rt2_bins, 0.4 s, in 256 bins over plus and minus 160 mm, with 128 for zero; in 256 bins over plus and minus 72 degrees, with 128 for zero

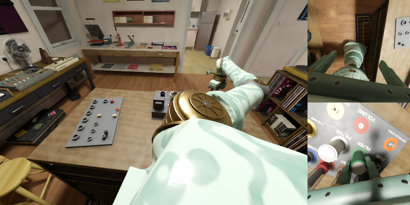R -106 -765 116, -1 1 -100, -58 -81 0, 35. L 409 13 377, 0 0 -100, 0 -100 0, 110. Base. Head -72 39. Camera 73 -73 547, 24 -74 -63, -95 -31 0

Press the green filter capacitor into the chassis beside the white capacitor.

0 128 128 128 127 128 128 135 128 128 128 128 128 128 0 128 128 128 128 128
